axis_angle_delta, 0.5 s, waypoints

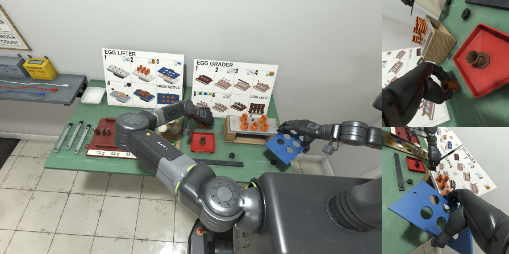R 358 -132 159, 9 8 -99, 70 71 12, 96, tips 15 -21 118, 21 109 122, 4 106 126, -12 106 122, -28 102 103. L 512 238 32, 41 2 -91, -3 100 0, 26, tips 15 -26 125, 24 -67 125, 6 -66 126, -10 -41 66, -21 -39 60. Base. Camera -103 303 842, 58 0 -81, 6 -100 4

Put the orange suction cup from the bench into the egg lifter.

right position: 0.0 0.0 0.0; rotation: -0.40 -0.91 0.12 0.1; thumb: -0.2 0.3 0.1; index: -0.1 -0.7 0.2; middle: 0.0 -0.3 0.0; ring: 0.1 -0.2 0.1
left position: 0.0 0.0 0.0; rotation: 0.52 -0.82 -0.24 0.1; gripper: 0.7; thumb: 0.2 -1.7 -0.5; index: -0.1 0.8 -0.1; middle: -0.1 0.9 -0.3; ring: 0.0 0.0 -0.2; little: 0.0 0.0 -0.2
base: 0.0 0.0 0.0
